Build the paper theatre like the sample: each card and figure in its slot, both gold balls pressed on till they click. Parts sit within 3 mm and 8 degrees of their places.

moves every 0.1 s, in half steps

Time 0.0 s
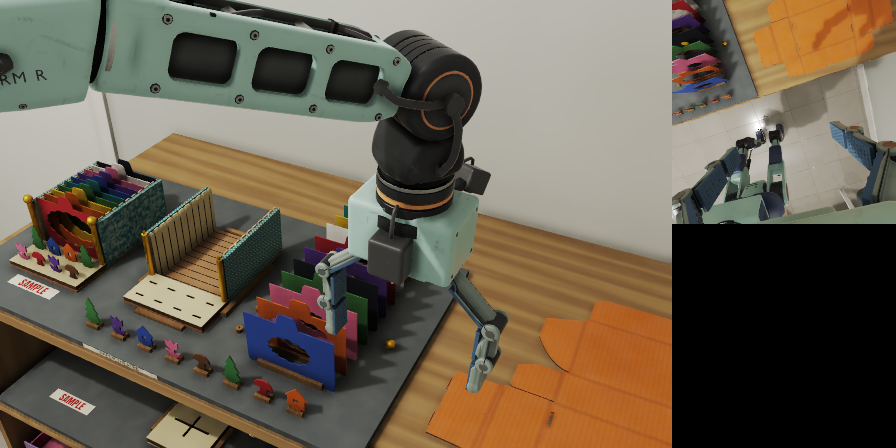C535 R519622368500600500586500449138e442531330

hold
R500494500
R500482500e500482500
R500464500e500464500
R500452500e500454500
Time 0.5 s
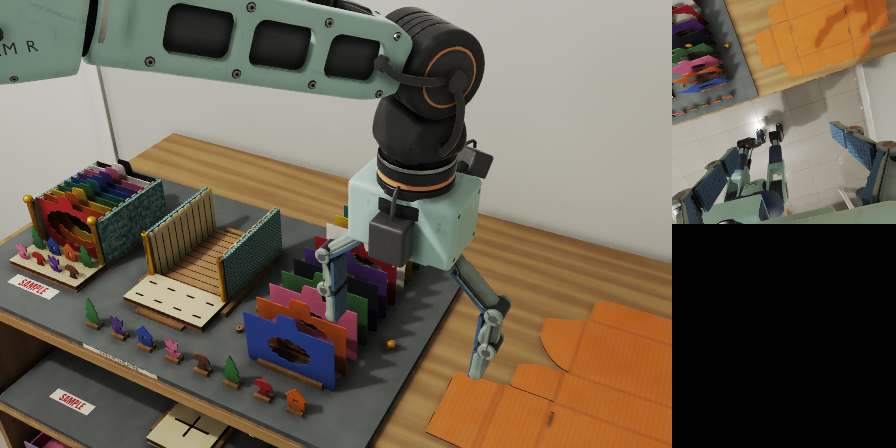C535 R519616368500600500586500449138e442528330

R500448500e498456501
R500454500e500458500
R500460500e500458500
R500468500e503460501
R500482500e503470501
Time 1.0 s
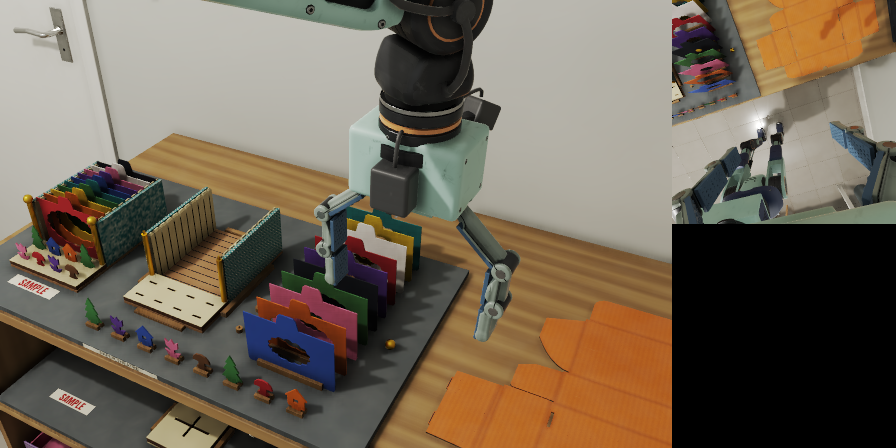C535 R519605368500600500586500449138e442516330

hold
hold
hold
hold
hold
B505502501
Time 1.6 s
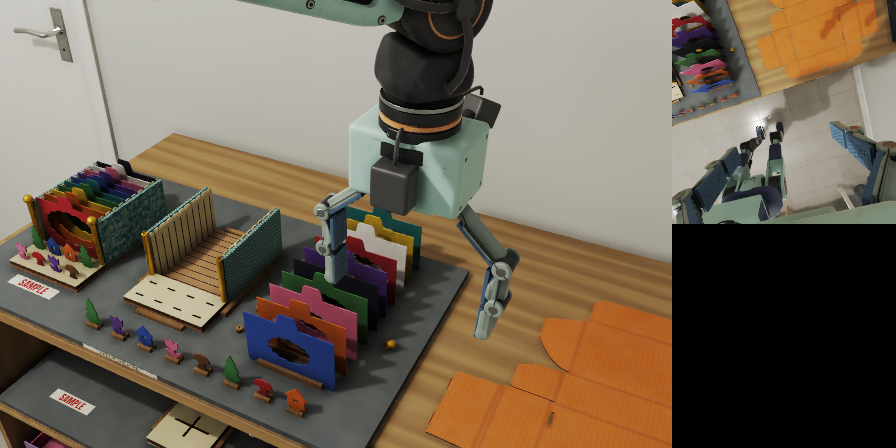C535 R519605367500600500586500449138e442515331

B517506504
R501500504 B532512508
B544517512
B551520513
B551519513
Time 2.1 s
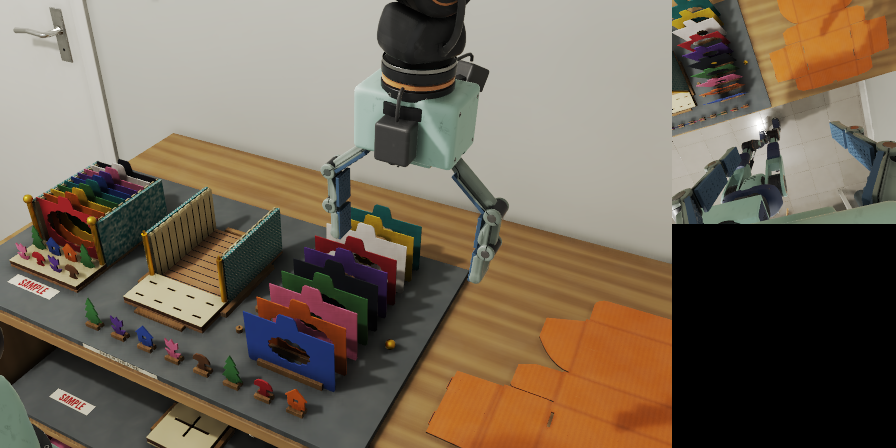C535 R521605390500600500588500452138e445515350

B547518512
B536514510
B523509506
B509503502
hold
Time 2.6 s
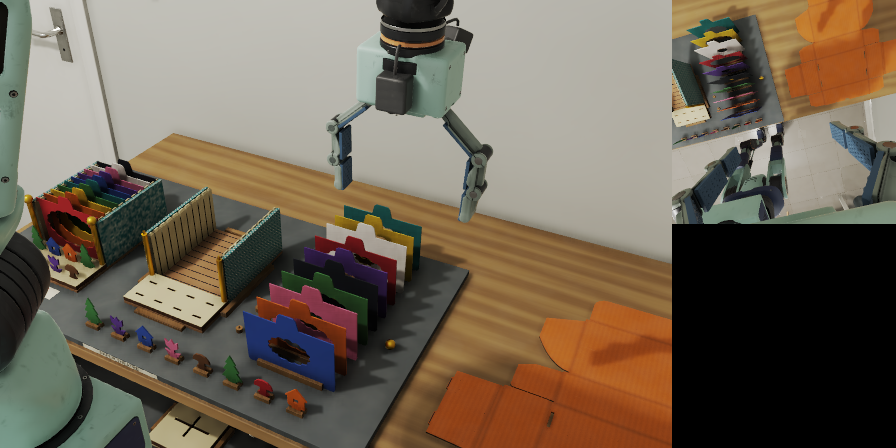C535 R522605411500600499589500454138e447515369

hold
hold
hold
hold
hold
E502503
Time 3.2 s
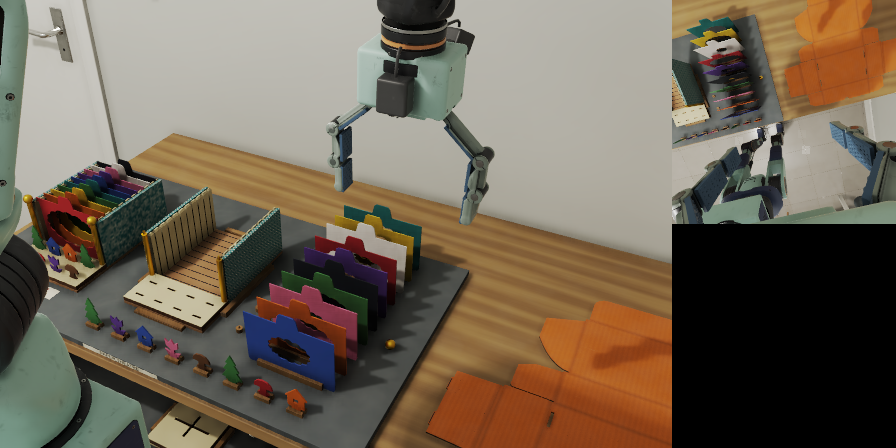C535 R522605410500600500589500454138e447515368

E510516
E521534
E526542
E520533
hold
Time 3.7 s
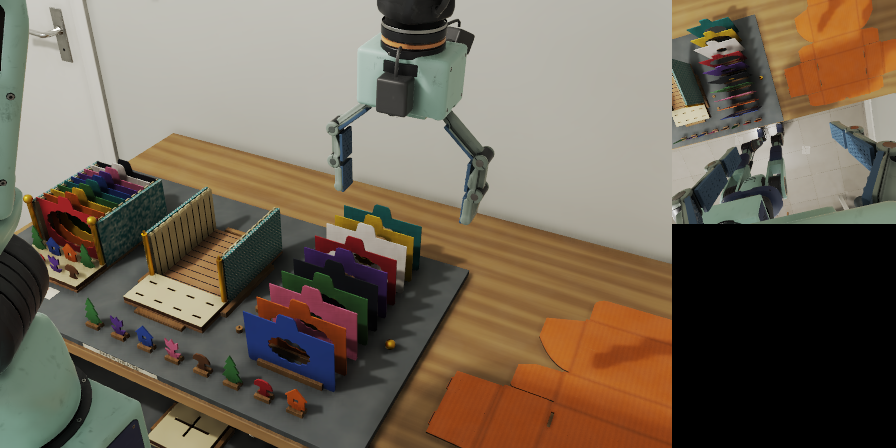C535 R522605410500600500589500454138e447515369

hold
hold
hold
hold
hold
R487510506500508500460
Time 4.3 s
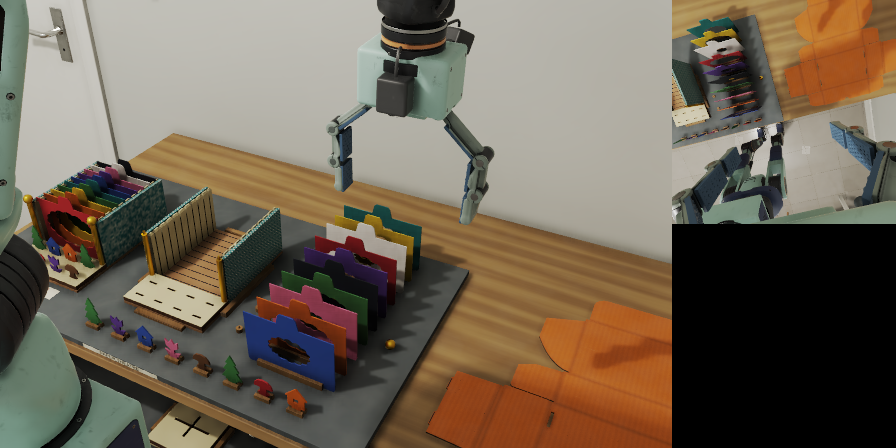C535 R521605410500600500589500454138e447515369

R470524511500516500460
R452536520500524500460
R441544524500530500460
R435550527500534500460
R435552527500534500460
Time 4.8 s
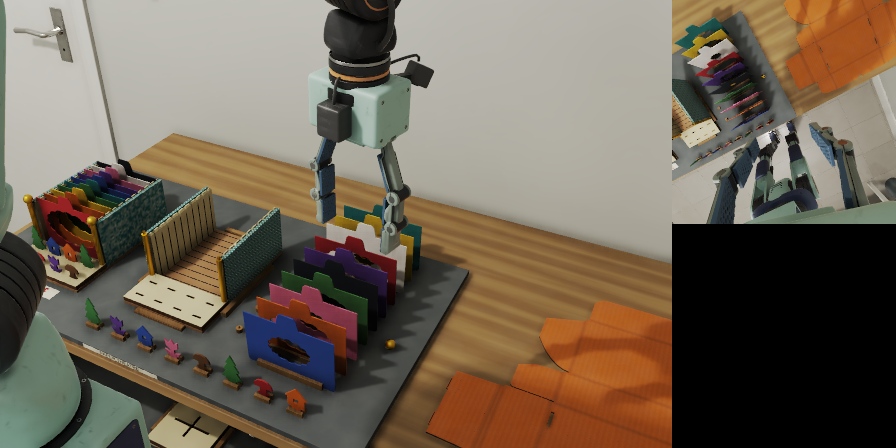C535 R507616416500600500574500432079e441513370

R433552526500534500460
R435552527500534500460
R434552528501536502463
R435550527503534501500
R435550525502534499500
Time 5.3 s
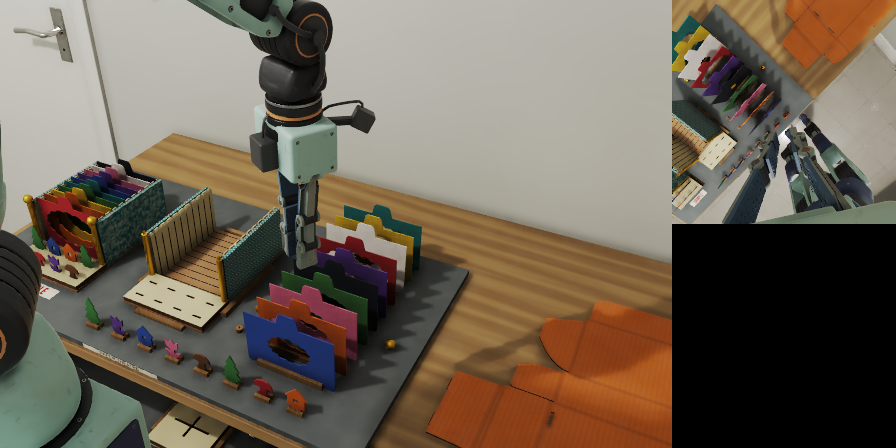C535 R491629423500600500551500414020e436512372

R433552526500536500500
R435552527501536502500
R435552527501534502500
R435550527501534502500
R434550528500536500500
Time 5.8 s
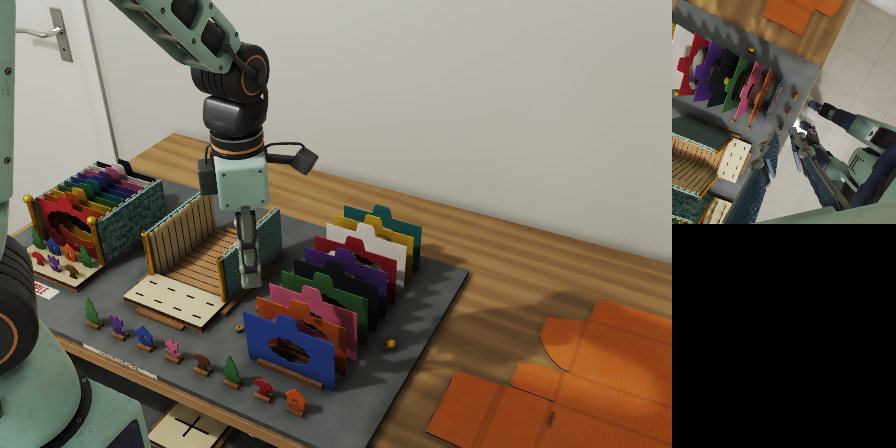C535 R471645431500600499517499402020e438513376

R435552527502536499500
R435552527503534501500
R434552528501534502500
R434552528501536502500
R434552528500536500500
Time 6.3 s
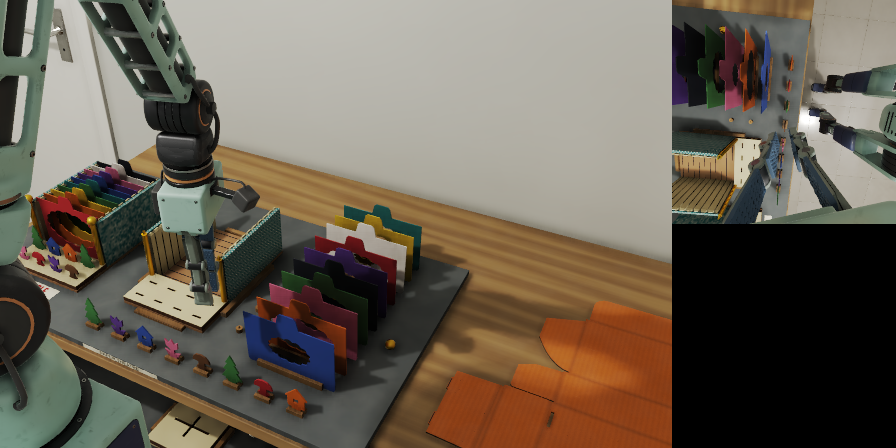C535 R455657438500600499488499401020e442516387

R434552528502536499500
R435556527503534501500
R437562526501534502500e494530575
R448570521500528500500e489538582
R462574517502522499500
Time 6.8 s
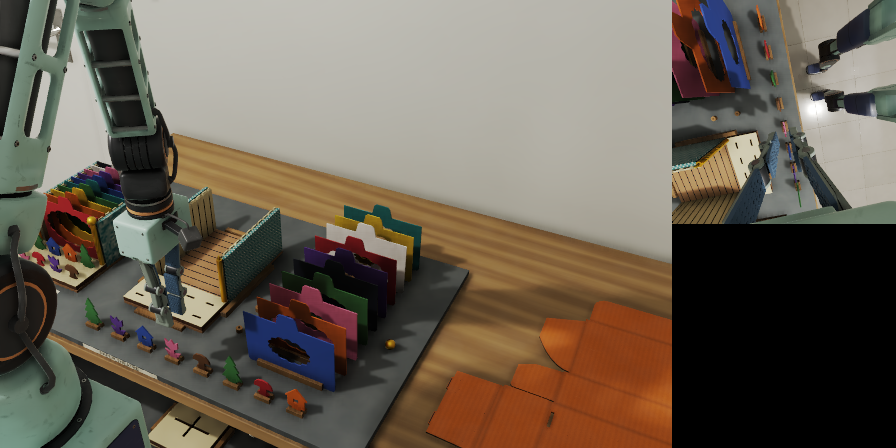C535 R439674444500600499459499409020e441524407

R478560510503512501500
R492542501
R500520500
R500506500500500500500
hold
hold
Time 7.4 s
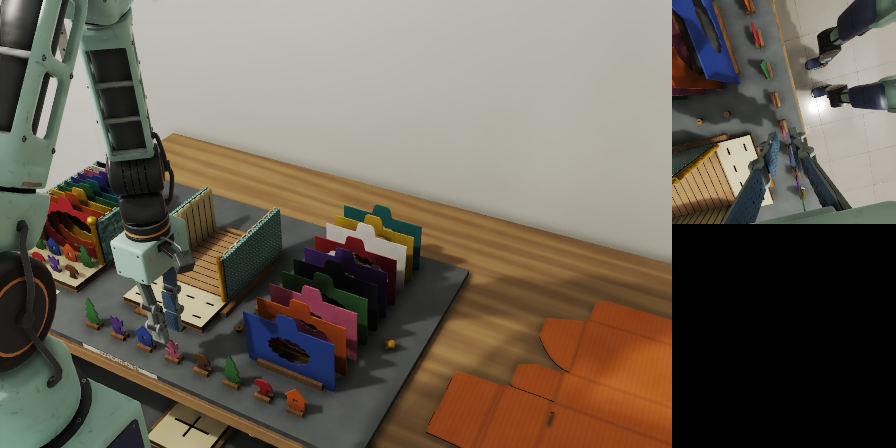C535 R436684446500600500454500411020e439530417

hold
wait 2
R501522502
R502544504
R502550504
R501538502502500499480
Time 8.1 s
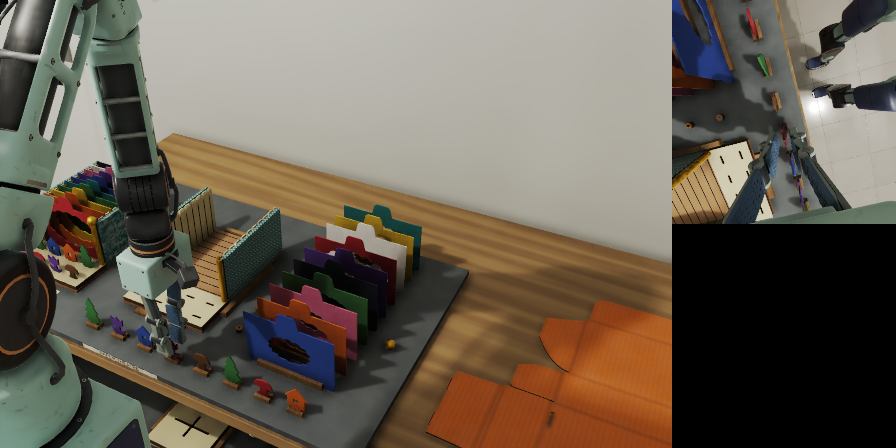C535 R436692446500600500454500411020e438536424

R500522500
hold
R501502502
hold
hold
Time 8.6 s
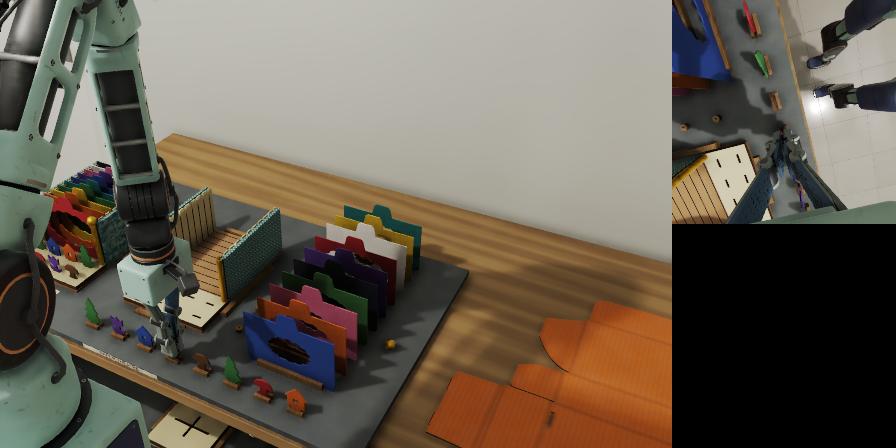C535 R436694446500600500454500411002e437538427

R500484500
R499466503
R495452509
R488448517
R479454531498500501500
